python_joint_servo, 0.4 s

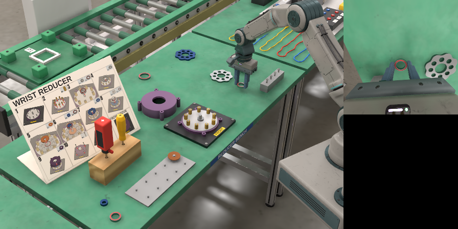R joints -1 47 0 84 0 49 71, 650 7 32, -1 0 -100, 94 34 -1, 35. Torso joints 533. Base. Camera -708 1140 1152, 70 -41 -59, -51 -86 0
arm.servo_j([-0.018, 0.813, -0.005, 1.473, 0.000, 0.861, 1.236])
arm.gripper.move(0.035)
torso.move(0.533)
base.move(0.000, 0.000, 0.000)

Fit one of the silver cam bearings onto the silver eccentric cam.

arm.servo_j([-0.174, 0.702, -0.011, 1.587, 0.005, 0.859, 1.376])
arm.gripper.move(0.000)
